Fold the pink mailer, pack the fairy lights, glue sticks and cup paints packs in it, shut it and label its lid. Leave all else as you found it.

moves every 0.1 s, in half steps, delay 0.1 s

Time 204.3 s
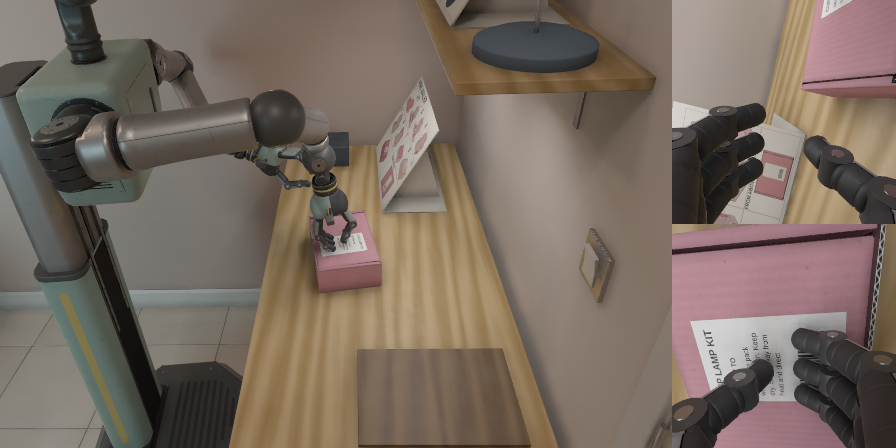C534 R493701531513599502402513486013t500483645i523514646m500514646r477514646e473591467 L476681580591535476461591485028t500524645i523478647m500478647r477478647e375630659

R496474498m500501501r500502501
R476476494
R456492493
R466514493500498498500
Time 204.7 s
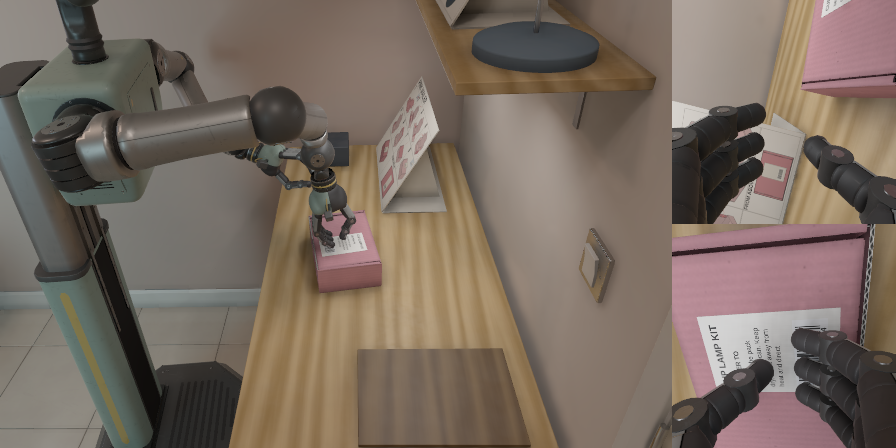C534 R492698531513599502402513487014t500483645i523514646m500515647r477515647e473588465 L477681580590535476461591485028t500524645i523478647m500478647r477478647e375630659

R486528495
R498524498
hold
hold
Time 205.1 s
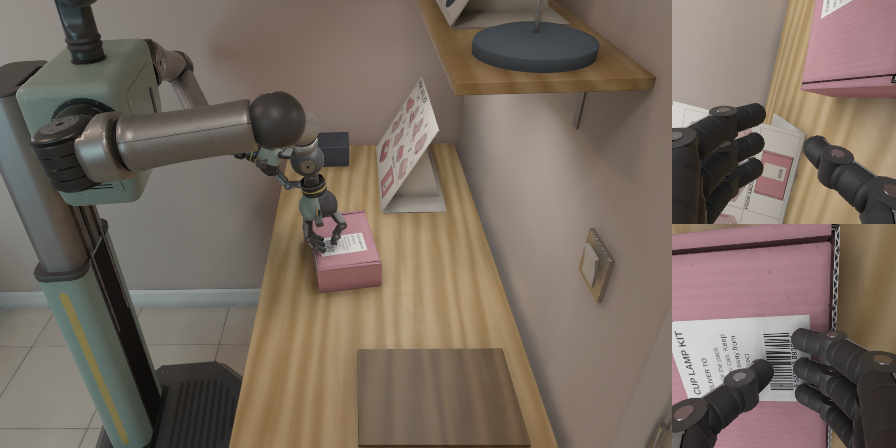C534 R487701530514599502402514486013t500483645i523514646m500515646r477514646e473591465 L476681580590535476461591485028t500524645i523478647m500478647r477478647e375630659

R500470500t500498500i500503500m500503500r500503501
R503440492t500494500i500506500m500508500r500508501
R511438459t500491500i500509500m500510500r500510500e493452459
R520456421t500489500i500511500m500511500r500511500
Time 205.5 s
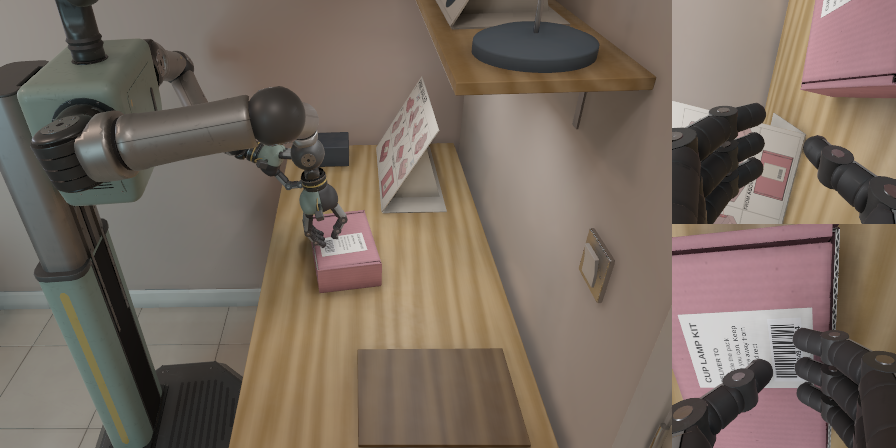C534 R488695530514599502402514486017t500482645i523517646m500517646r477517647e473587464 L477682580590535476461591485028t500524645i523478647m500478647r477478647e375630659

R525468404t500488500i500512500m500511500r500511500
R526470402t500489500i500511500m500510500r500510500
R525472406500500502500
R527470406
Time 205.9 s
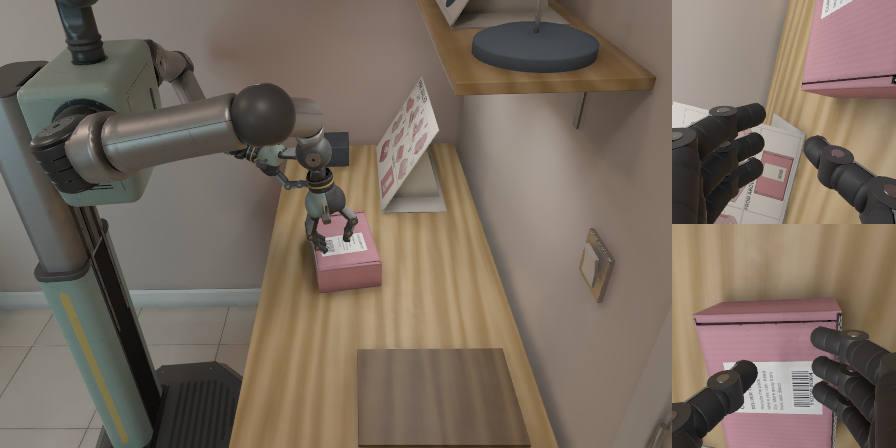C534 R493687512514599503402514486042t500470645i523529646m500529646r477530647e470580446 L476681580590535476461591485028t500524645i523478647m500478647r477478647e375630659

R525470408r500501500e473482428
R523472413e471480434
R514482443
hold
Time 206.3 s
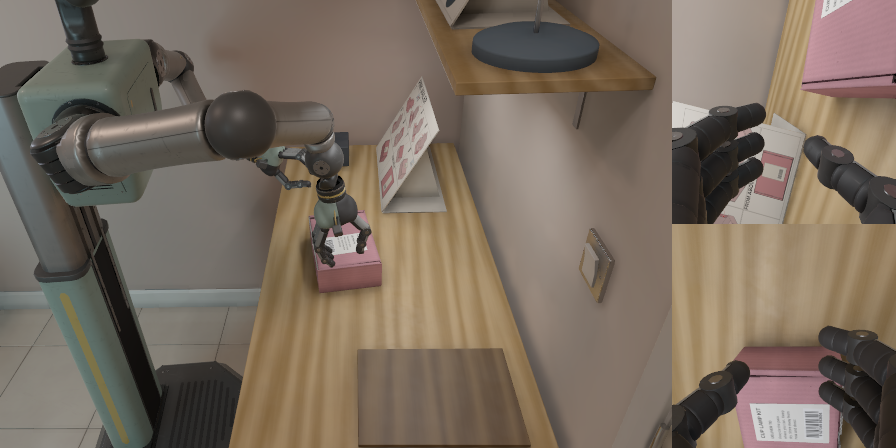C534 R500680490514599502402514486049t500466645i523533646m500533646r477533647e463575427 L476681580590535476461591485028t500524645i523478647m500478647r477478647e375630659

hold
hold
hold
hold
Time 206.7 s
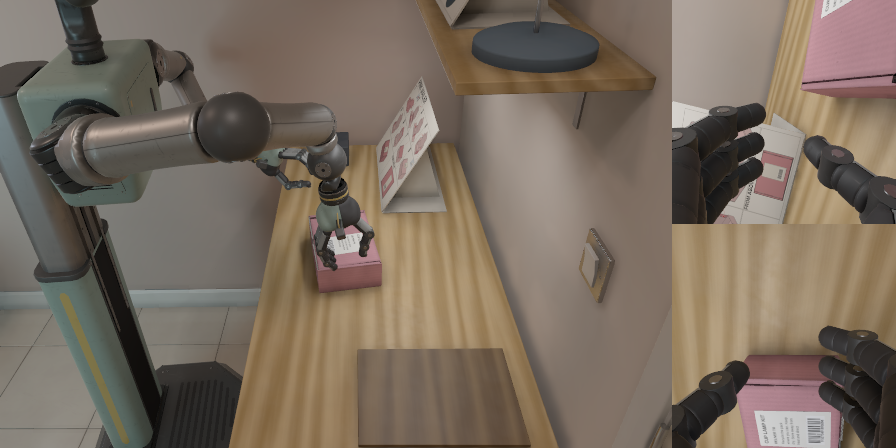C534 R501680490514599502402514486050t500465645i523533646m500533646r477533647e463575427 L476681580590535476461591485028t500524645i523478647m500478647r477478647e375630659

hold
hold
hold
hold
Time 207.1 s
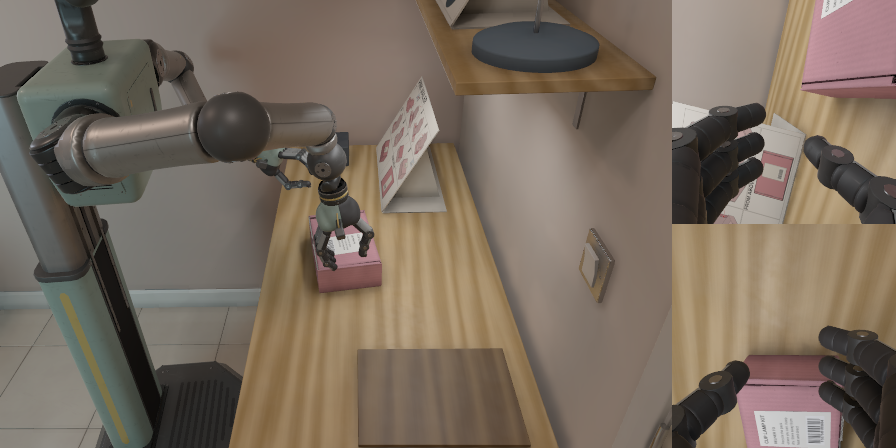C534 R500680489514599502402514486050t500465645i523533646m500533646r477533647e463575427 L476681580590535476461591485028t500524645i523478647m500478647r477478647e375630659

hold
hold
hold
hold
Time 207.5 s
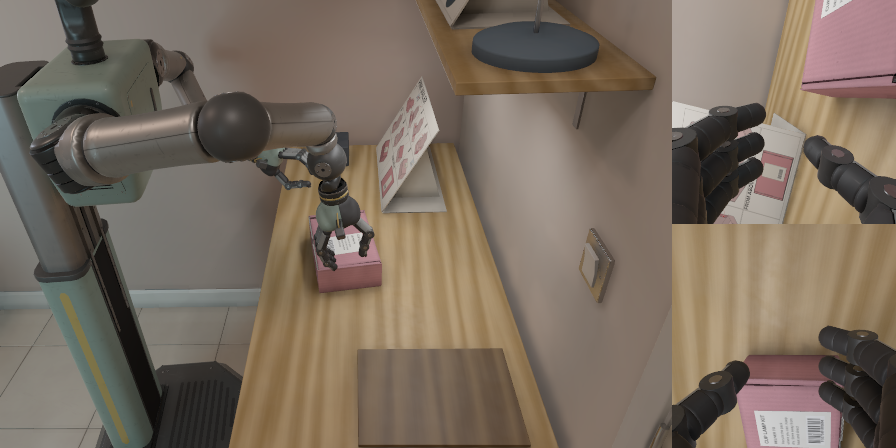C534 R501680490514599502402514486050t500465645i523533646m500533646r477533647e463575427 L476681580590535476461591485028t500524645i523478647m500478647r477478647e375630659

hold
hold
hold
hold
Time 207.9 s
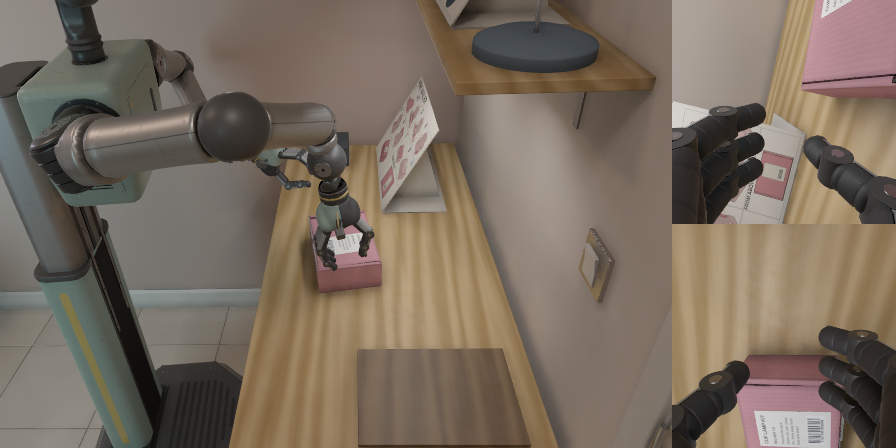C534 R501680489514599502402514486050t500465645i523533646m500533646r477533647e463575427 L476681580590535476461591485028t500524645i523478647m500478647r477478647e375630659

done
